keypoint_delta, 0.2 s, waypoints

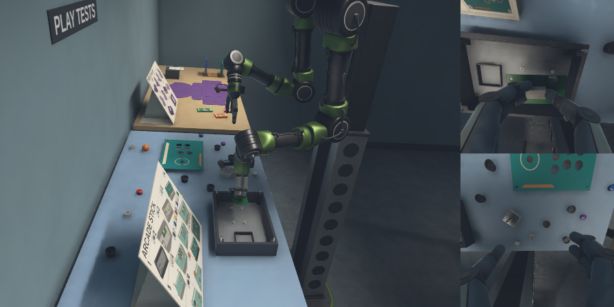R 55 568 1473, 0 100 0, -16 0 99, 102, tips 0 -60 145, 12 59 147, -12 59 147. L 90 699 1062, 0 100 0, -9 0 100, 23, tips 0 20 145, 12 -16 146, -12 -23 147. Base. Camera 820, 4 46 89, 100 -8 0

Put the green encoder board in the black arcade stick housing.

R500500500500500496499500505t500500501i500501500m500501500 L502534502501499485498499515t500491498i500500500m500515495 B500500500
